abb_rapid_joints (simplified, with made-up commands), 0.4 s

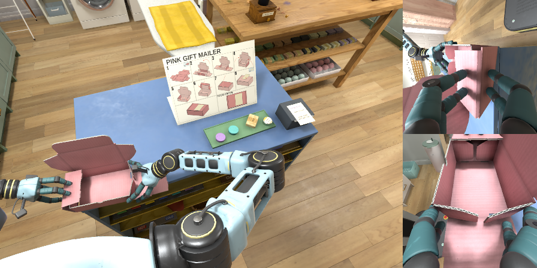R joints 54 58 -91 111 104 -30 30, 380 -61 827, 4 76 -65, 100 -5 0, 112, tips 20 -59 134, 19 91 116, -19 70 130, -19 -55 131. L joints 23 61 -45 99 121 -62 -88, 405 158 874, -6 -85 -53, 4 53 -85, 35, tips 19 38 131, 19 -12 129, -19 -11 129, -19 39 131. Torso joints 710. Base. Camera 26 -212 1627, 53 -17 -83, -27 -96 2
T_ROB_R: MoveAbsJ [53.8,58.0,-91.2,110.9,103.6,-29.9,30.4], v10, fine, tool0;
T_ROB_R: g_MoveTo 111.7;
T_ROB_R: Set_thumb [19.8,-58.9,134.4];
T_ROB_R: Set_index [18.6,90.7,115.7];
T_ROB_R: Set_middle [-18.6,69.6,130.0];
T_ROB_R: Set_ring [-18.6,-55.5,131.3];
T_ROB_L: MoveAbsJ [23.3,61.3,-45.0,99.3,120.8,-62.0,-87.9], v10, fine, tool0;
T_ROB_L: g_MoveTo 34.7;
T_ROB_L: Set_thumb [18.7,38.5,130.8];
T_ROB_L: Set_index [18.6,-12.4,128.9];
T_ROB_L: Set_middle [-18.6,-11.4,128.7];
T_ROB_L: Set_ring [-18.6,38.9,131.1];
Set_torso [710.4];
Set_base [0.0,0.0,0.0];

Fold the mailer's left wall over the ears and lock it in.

T_ROB_R: MoveAbsJ [53.8,57.8,-91.3,110.8,103.4,-29.8,30.7], v10, fine, tool0;
T_ROB_R: Set_thumb [19.8,-56.1,135.2];
T_ROB_R: Set_index [18.6,88.6,117.3];
T_ROB_R: Set_middle [-18.6,69.3,129.6];
T_ROB_R: Set_ring [-18.6,-55.4,131.3];
T_ROB_L: MoveAbsJ [23.3,61.2,-45.1,98.9,120.8,-62.1,-88.2], v10, fine, tool0;
T_ROB_L: g_MoveTo 12.0;
T_ROB_L: Set_thumb [18.7,31.7,130.9];
T_ROB_L: Set_index [18.6,-4.7,128.2];
T_ROB_L: Set_middle [-18.6,-2.6,127.9];
T_ROB_L: Set_ring [-18.6,29.5,130.2];
